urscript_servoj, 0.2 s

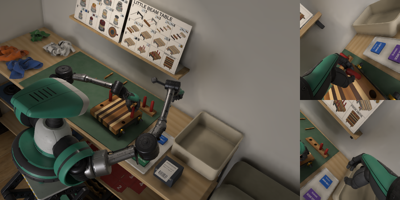R joints 121 32 -90 65 96 -72 10, 658 -134 1139, 0 0 -100, 90 43 0, 26, tips 15 26 125, 24 68 126, 7 67 125, -10 40 66, -21 39 60. L joints 93 37 -78 104 55 -77 57, 567 53 970, 3 -1 -100, -98 18 -4, 13, tips 14 -32 124, 24 -59 125, 6 -59 125, -10 -43 56, -22 -42 51. Torso joints 215. Base. Camera -320 -886 2232, 55 50 -67, 76 -64 14
servoj([2.1053, 0.5515, -1.5674, 1.1385, 1.6709, -1.2512, 0.1825]) # right
rq_move(186) # right
set_thumb([0.015, 0.026, 0.125]) # right
set_index([0.024, 0.068, 0.126]) # right
set_middle([0.007, 0.067, 0.125]) # right
set_ring([-0.010, 0.040, 0.066]) # right
set_little([-0.021, 0.039, 0.060]) # right
servoj([1.6257, 0.6486, -1.3666, 1.8238, 0.9599, -1.3412, 1.0030]) # left
rq_move(222) # left
set_thumb([0.014, -0.032, 0.124]) # left
set_index([0.024, -0.059, 0.125]) # left
set_middle([0.006, -0.059, 0.125]) # left
set_ring([-0.010, -0.043, 0.056]) # left
set_little([-0.022, -0.042, 0.051]) # left
set_torso([0.215])
set_base([0.000, 0.000, 0.0000])

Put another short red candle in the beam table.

servoj([2.1049, 0.5500, -1.5673, 1.1354, 1.6714, -1.2513, 0.1808]) # right
rq_move(185) # right
set_middle([0.007, 0.068, 0.125]) # right
set_ring([-0.010, 0.040, 0.065]) # right
servoj([1.6237, 0.6479, -1.3688, 1.8221, 0.9579, -1.3396, 1.0036]) # left
rq_move(255) # left
set_thumb([0.015, -0.036, 0.123]) # left
set_index([0.023, -0.056, 0.124]) # left
set_middle([0.006, -0.058, 0.124]) # left
set_base([0.000, 0.000, -0.0001])
